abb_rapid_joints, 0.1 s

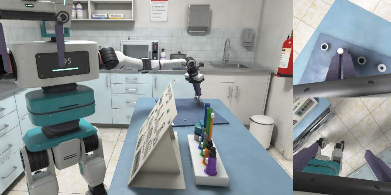R joints 125 33 -76 98 -53 115 -103, 345 -140 405, 0 0 -100, 0 -100 0, 128. L joints 129 114 -109 52 -125 72 -150, 112 913 78, 2 44 -90, 100 -3 0, 6. Torso joints 393. Base. Camera 1002 -264 495, -75 59 -30, 62 79 1
T_ROB_R: MoveAbsJ [124.7,33.5,-76.2,98.1,-53.2,115.3,-103.1], vmax, fine, tool0;
T_ROB_R: g_MoveTo 128.0;
T_ROB_L: MoveAbsJ [129.1,113.6,-109.0,52.3,-124.9,71.8,-150.0], vmax, fine, tool0;
T_ROB_L: g_MoveTo 6.0;
Set_torso [392.7];
Set_base [0.0,0.0,0.0];

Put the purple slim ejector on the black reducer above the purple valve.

T_ROB_L: MoveAbsJ [126.6,112.9,-104.8,53.2,-125.1,74.3,-150.3], vmax, fine, tool0;
T_ROB_L: g_MoveTo 0.4;
Set_base [-0.1,0.0,0.0];
